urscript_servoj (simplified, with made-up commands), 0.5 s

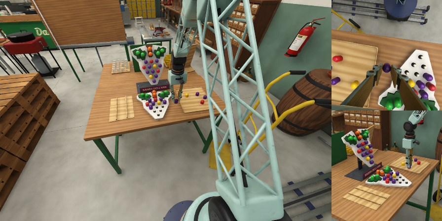R joints 5 44 100 -1 37 -4, 823 -81 934, 0 -1 -100, 0 100 -1, 33. Torso joints 158. Camera 60 191 1591, 69 -17 -70, -23 -97 0
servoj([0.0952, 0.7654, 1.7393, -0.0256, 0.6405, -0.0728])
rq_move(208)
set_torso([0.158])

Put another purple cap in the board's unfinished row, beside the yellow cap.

servoj([-0.0461, 0.7898, 1.6874, -0.0023, 0.6655, 0.0486])
rq_move(255)
